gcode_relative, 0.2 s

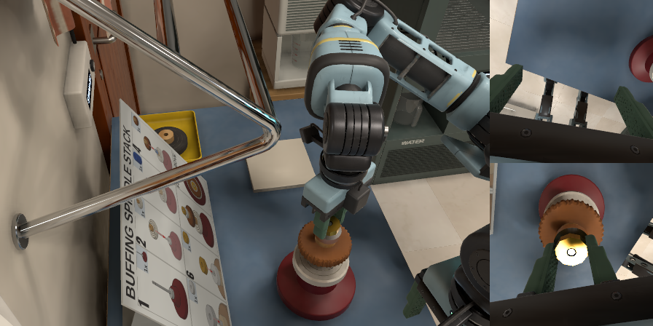R 429 -207 195, 0 0 -100, -92 -39 0, 34. L 429 58 276, 0 0 -100, 0 -100 0, 110. Base. Camera 730 188 828, -25 -65 -72, -94 34 2

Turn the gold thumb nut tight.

T1 G91 G1 X-0.2 Y0.4 Z0.0 A0.0 B0.0 C-6.3 S0.0
